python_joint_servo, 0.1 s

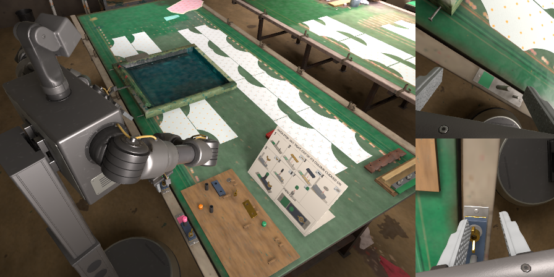R joints 56 2 -110 93 -71 -36 93, 308 -24 827, 1 0 -100, -100 2 -1, 40. L joints 54 77 -101 113 -13 -25 -73, 429 426 940, 50 -18 -85, 0 -98 20, 110. Torso joints 916. Base. Camera -140 -758 1960, 51 50 -70, 69 -72 -1
right.servo_j([0.971, 0.027, -1.922, 1.629, -1.236, -0.629, 1.619])
right.gripper.move(0.040)
left.servo_j([0.937, 1.336, -1.762, 1.980, -0.228, -0.440, -1.282])
left.gripper.move(0.110)
torso.move(0.916)
base.move(0.000, 0.000, 0.000)

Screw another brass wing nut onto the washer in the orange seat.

right.servo_j([0.972, -0.002, -1.953, 1.650, -1.241, -0.631, 1.677])
left.servo_j([0.938, 1.339, -1.762, 1.985, -0.229, -0.442, -1.282])
torso.move(0.915)
